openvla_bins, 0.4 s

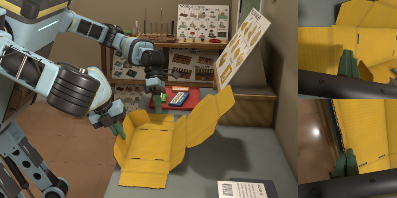R -91 124 1237, 43 78 45, 90 -36 -24, 2. L 38 47 1426, 11 98 -17, -30 -13 -95, 0. Base. Camera 610, 1 -93 -36

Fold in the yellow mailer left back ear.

128 128 128 128 128 128 0 187 131 145 163 104 124 1 128 128 128
